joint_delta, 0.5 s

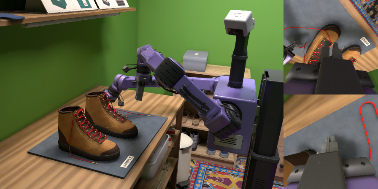R joints 85 11 100 56 -100 -72 83, 746 -34 60, 61 15 -78, -15 -94 -29, 3. L joints 135 22 67 93 -22 -107 -55, 477 65 202, 10 10 -99, -49 87 4, 12. Torso joints 601. Base. Camera 58 1267 671, 30 -89 -34, -94 -33 4

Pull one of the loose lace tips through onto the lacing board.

R500500500500500500500511 B500500500
